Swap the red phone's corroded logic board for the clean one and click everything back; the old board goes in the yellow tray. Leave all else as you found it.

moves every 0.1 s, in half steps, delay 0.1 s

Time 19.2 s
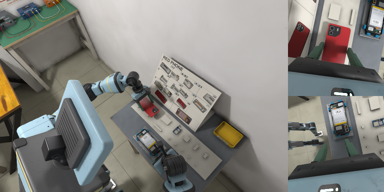C556 R488728307468587538576500565055e506725224 L476744393533587463424500435074e383714406

L500522500
L500516500
hold
hold
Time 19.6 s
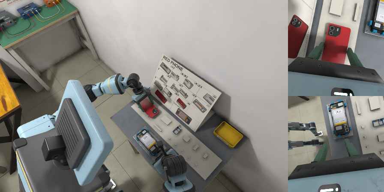C556 R488728307468587538576500565055e506725224 L476749393533587463424501435074e383716406

L501500498
hold
hold
hold
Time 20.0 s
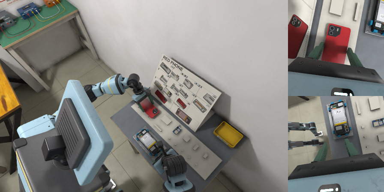C556 R488728307468587538576500565055e506725224 L476749393533587463424501435074e383716405

L500500500500500500518
hold
hold
hold
L499486497
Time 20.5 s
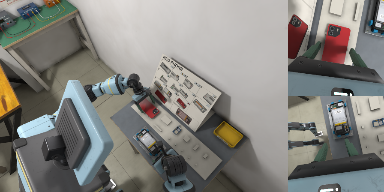C556 R488728307468587538576500565055e506725224 L476749393533587463424501435092e383716405

L499460494
L497444475497500498500
L493448441493500496500
L491464414493500493460
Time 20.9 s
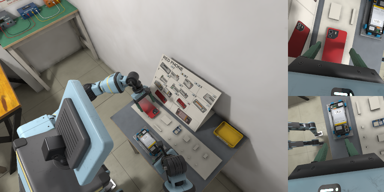C556 R488728307468587538576500565055e506725224 L476742391533586462424500434092e383713406

L490480399489500491460
L491492395488500490460e490520501
L492498393486500489460
L494504394486500489460
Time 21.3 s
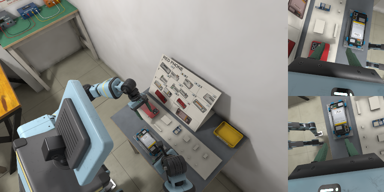C556 R488728307468587538576500565055e506725224 L474737370539581456425501434061e381716407

L495508392486502489460
R495506511 L497514401488502490468
R488518530 L502522411490500494500
R479530548 L505528432493500496500
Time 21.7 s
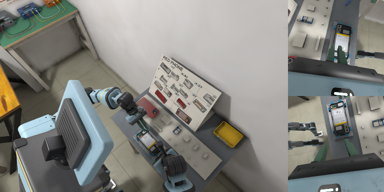C556 R488728308468587538576500565055e506725225 L473738347545573449424501435003e381723404

R472542563500498500500 L507534459
R468546565 L506532480
R471544557 L503526492
R474540545 L501520498
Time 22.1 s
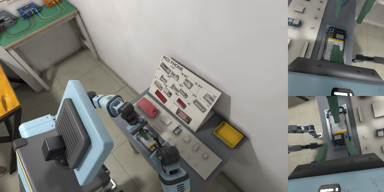C556 R482738322467587538575500566055e505731238 L475746337546571447424500434000e384729400

R480534532 L500518500
R488522519 L500516500
R496510507 L500518500
L500522500
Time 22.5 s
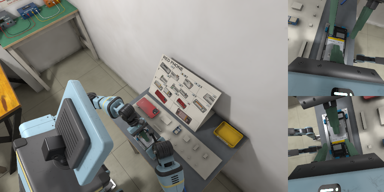C556 R478744328467586538575500566055e503734241 L475748337547570446424501434000e383730400

hold
hold
hold
hold
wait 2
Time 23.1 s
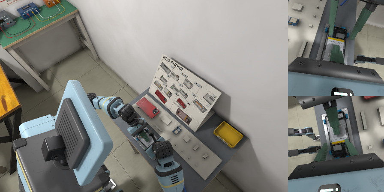C556 R478744327467586538575500566055e503734241 L475748337548569446424501434000e383731400

hold
R503512502 L499524502
R504524500498500499500
R504526500 L499526502
R503520502
